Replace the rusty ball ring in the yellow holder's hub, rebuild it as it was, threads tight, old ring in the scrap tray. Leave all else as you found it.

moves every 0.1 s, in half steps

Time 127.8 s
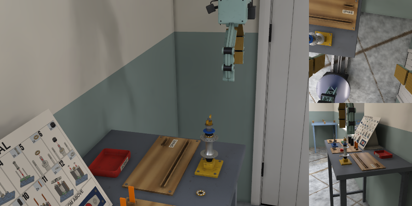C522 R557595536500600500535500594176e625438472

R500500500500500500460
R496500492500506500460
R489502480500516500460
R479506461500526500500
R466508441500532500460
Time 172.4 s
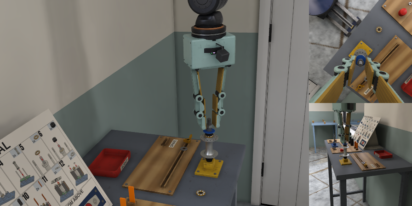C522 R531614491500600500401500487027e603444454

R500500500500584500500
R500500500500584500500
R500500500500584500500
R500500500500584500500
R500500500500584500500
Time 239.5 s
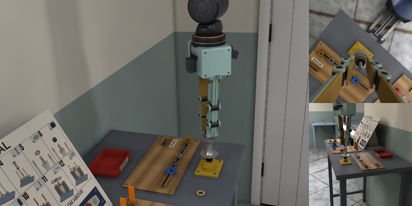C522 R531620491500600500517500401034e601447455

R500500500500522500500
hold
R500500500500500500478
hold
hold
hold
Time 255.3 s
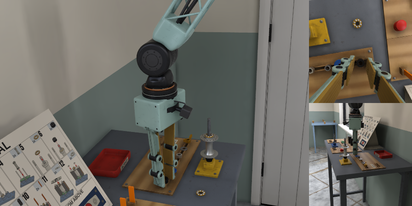C522 R497645472500600500439500421034e571472447

R500468500500500500530
R504438502
R506416506
R516402509
R522400513500502498500
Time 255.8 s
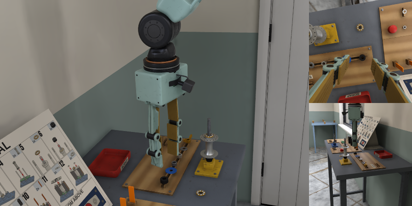C522 R500626473499600500439500421064e580462445

R537404519
R547410526
R561422536498502498500
R570434541
R580452545
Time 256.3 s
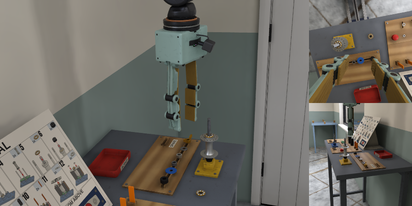C522 R514605481498600500437499422064e597446446

R584466549500502496500
R580488547
R567504540
R545518524
R522520513
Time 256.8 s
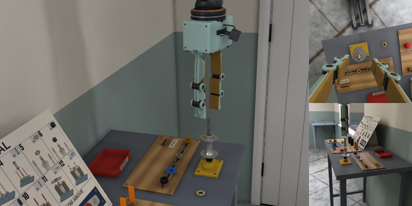C522 R531604491499600499437499423064e609439451

R508514506
hold
hold
hold
R500516498500502500500
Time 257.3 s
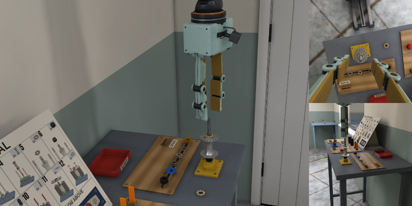C522 R531605491500600500437500423064e608440451

R500534500
R500560500
R500576500
R500574498
R500560500
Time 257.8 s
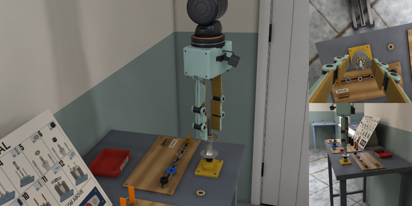C522 R531622491501600499436500423064e600447455

R500534500
R500518500
R500506500
hold
hold
R500500500500500500475
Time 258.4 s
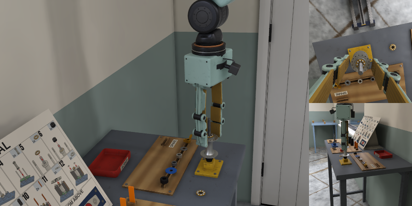C522 R531625491500600500436500423064e598450457

hold
hold
hold
hold
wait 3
R500484500
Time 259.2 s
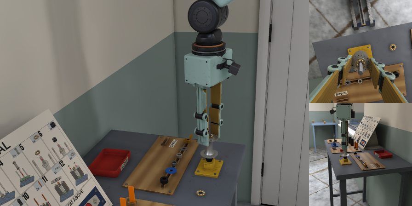C522 R531626491500600500436500423047e598450457

R500468500
R502448500
R500438500
R500432500
R500434500
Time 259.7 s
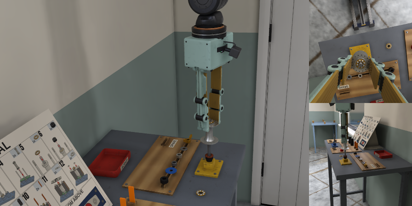C522 R531612491500600500436500423047e604443453

R500436500500498500500
R500436500
R500436500
R494436502
R474446509
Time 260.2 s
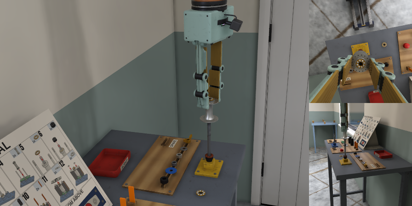C522 R531595491499600500437500423047e613436449

R447464520
R421492529
R409516535
R407540537
R413556535502498504500
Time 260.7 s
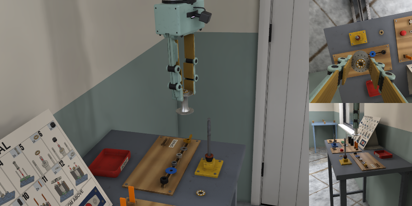C522 R512594498502600499437500422047e600447454

R423570529
R433582524
R447592520
R459598518
R470600511
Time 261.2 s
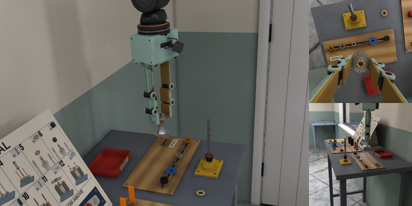C522 R496615505501600499438500422047e583466461

R480598507
R490582504
R496562502
R502538500500498502500
R502522500500498500516
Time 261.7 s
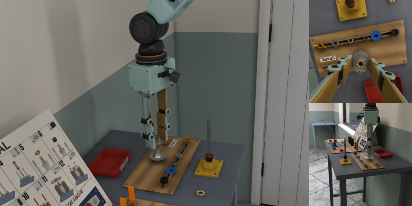C522 R493634506500600500438500422047e576476465

R502508500500500500500
hold
hold
hold
hold
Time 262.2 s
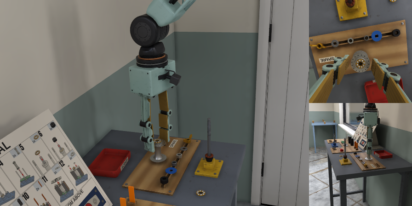C522 R493635506500600500438500422063e576476465

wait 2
R500486500
R500468498500502500473
R506436498500510500500
R514414495500520500500
R530404489500528500500
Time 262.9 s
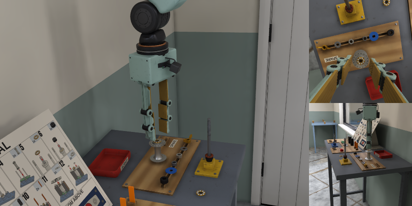C522 R495624505500600500432500426043e580469463

R543408482500534498500
R563420476498536498500
R577432471498536498500
R589448467498536498500
R595466464498536496500
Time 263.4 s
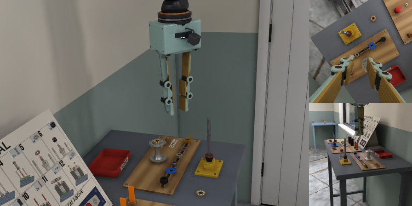C522 R511604499498600501413499451036e598449455

R599486464498536496500
R593504467498536496500
R567530474498536496500
R537556485498536494500
R514584493498536494500
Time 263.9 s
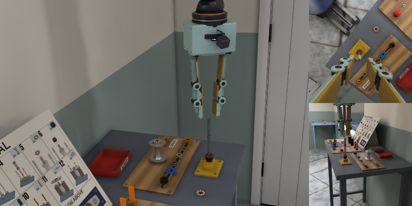C522 R531607491498600501402498483036e607441452

R504600500498536496500
R500606500500536498500
R500602500500534500500
R500582498500530502500
R500560500500526502500
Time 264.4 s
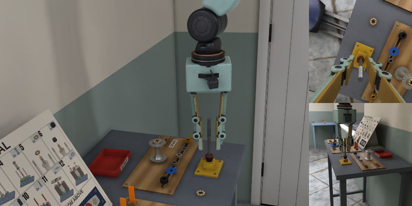C522 R531631491501600500401501512036e594454459

R500538500
R500522500502504500500
hold
hold
hold
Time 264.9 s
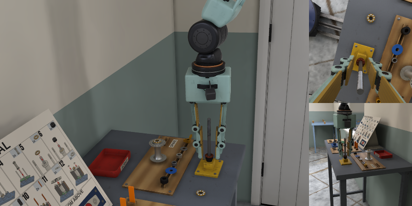C522 R531638491500600500402500521036e591457460

R500500500500500500481
hold
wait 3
R500500500500500500492
hold
hold
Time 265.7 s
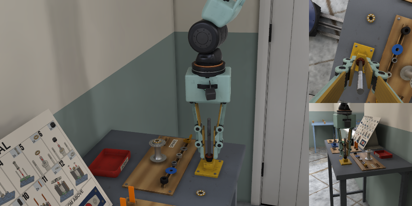C522 R531638491500600500402500521024e591457460

R500484500
R500466500500502500500
R500446500500510500500
R500438500500520500500
R500434500498530500500
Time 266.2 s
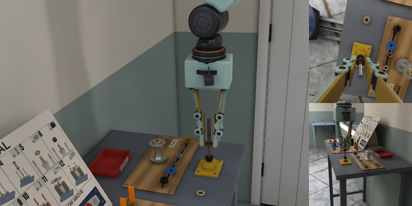C522 R531629491500600501404500528024e596451457

R500432500498536500500
R500434500498536498500
R500434500500536498500
R500436500500536498500
R496438500500536500500
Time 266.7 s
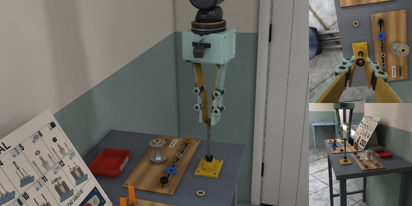C522 R531609491500600500420500561023e605443453

R472450505500536500500
R442464510500536500500
R412482513500536498500
R395496516500536498500
R385506518500536502500
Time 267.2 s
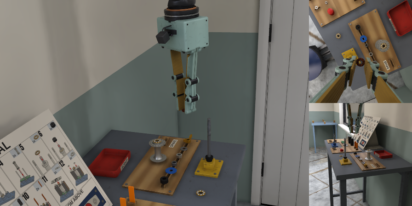C522 R515602494502600500442501582023e599447452

R383514518500536504500
R387518518502536506500
R387526520502536504500
R389534518502536504500
R389540518502536506500
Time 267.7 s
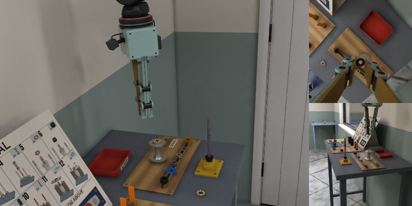C522 R486607498503600499472502596023e579467457

R393550516502536506500
R399558516502536506500
R407574515502536506500
R418582513502536506500
R438588510502536506500
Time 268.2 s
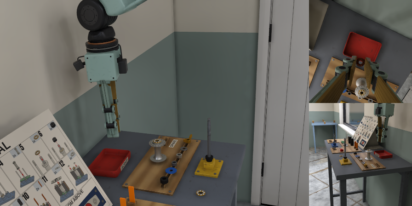C522 R460624502502600499509501600023e561495461

R460584505502534504500
R480566503502530506500
R492544502502526504500
R498522500500516504500
hold
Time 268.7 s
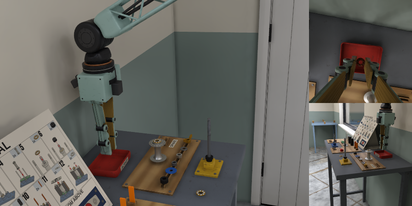C522 R456636503500600500531500595023e556506462

R500500500
hold
R500504500
R500516500
R500530500
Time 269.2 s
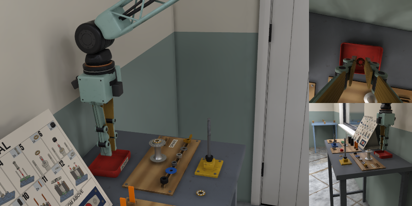C522 R456638503500600499531501595023e556506462

R500546500
R502550500
R500540500
R500522500502500500513
hold
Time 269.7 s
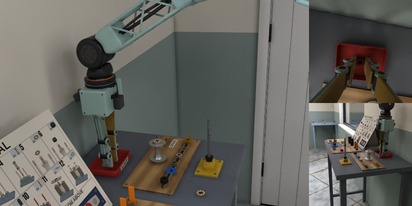C522 R456647503500600500531500595023e554512463

hold
R500500500
hold
hold
R500486500
R502472500
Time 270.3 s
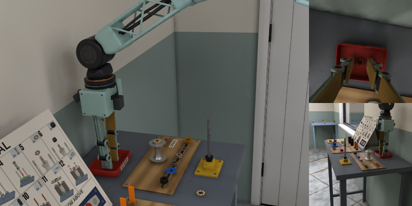C522 R456648503500600500531500595037e554511463

R508460494
R520462487500498500500
R545474470500492500500
R568484455500486500500
R584490445498480500500
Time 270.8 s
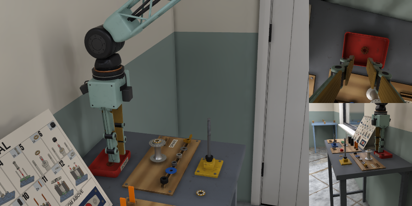C522 R464640497499600501526500597037e560496459

R588494443498476498500
R590496443498474496500
R588498443500474496500
R588500443500474496500
R588502441498474496500
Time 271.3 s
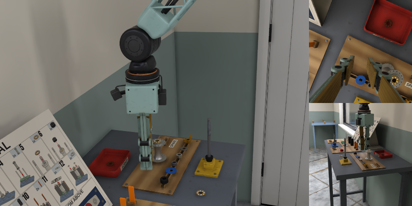C522 R485639484498600501505499600037e571474451

R588504441498474494500
R590504443498474494500
R588508443498474494500
R586510445498474496500
R576514449498474496500
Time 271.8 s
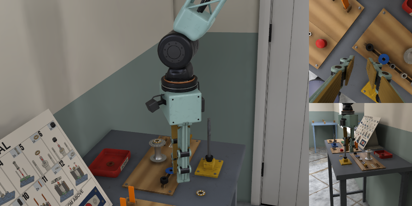C522 R509640468498600501482499598037e580461444

R564514458498476496500
R543518472498478494500
R523516485498482496500
R508510494498490496500
hold
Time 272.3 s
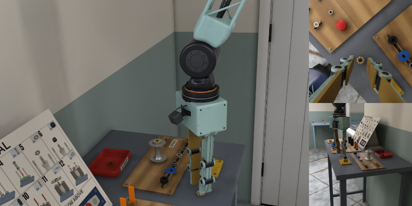C522 R521644460499600501463499593037e581459441

hold
hold
R500514502
R500526502
R500528502
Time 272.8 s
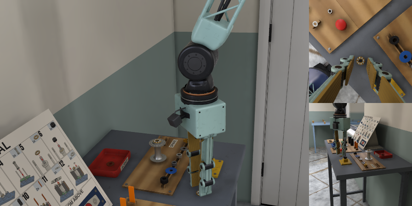C522 R521647460500600500463500593037e579461442

R500518500
R500508500
hold
hold
R500500500500500500480
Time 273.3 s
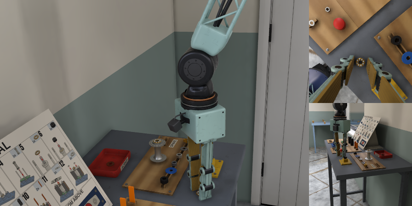C522 R521649460500600500463500593037e578463443

hold
hold
hold
hold
R500500500500500500493
R500500500500500500504
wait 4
R500486500
R500468500500498500500
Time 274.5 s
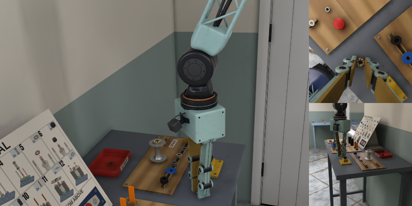C522 R521648461500600500463500593022e579462442

R502442502500488500500
R502422506500478500500
R504406512500470498500
R507400518500464498500
R509404528500460498500
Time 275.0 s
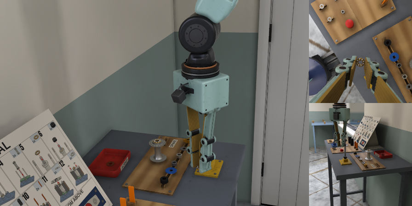C522 R522628463499600500444499583022e591449440

R511406538500460498500
R514414550498462498500
R518422561500462498500
R525438575500462498500
R527452583500462498500
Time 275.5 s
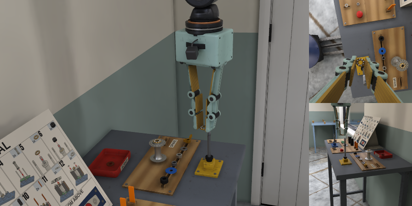C522 R527606476499600499418500558022e605439444

R525480579502460498500
R520502567502462498500
R514516546504466500500
R507520526504472500500
R502514508502484500500
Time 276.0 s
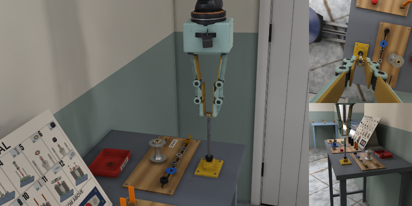C522 R531605491500600499404500529022e608440452

R500506502502494500500
hold
hold
R500506498
R500512498
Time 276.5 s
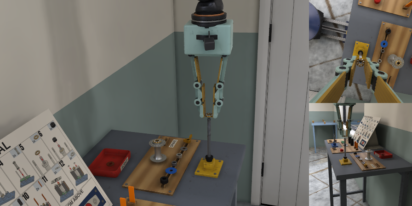C522 R531606491500600500404500526022e607440452

R500518500
R500524500
R500540500
R500554500
R500564500
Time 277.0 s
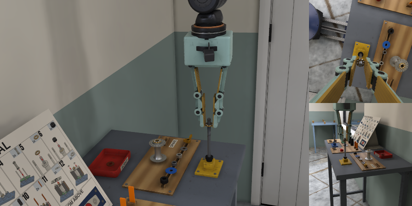C522 R531615491500600500404500526022e603444454

R500566500
R500566500
R500566500
R500564500
R500558500
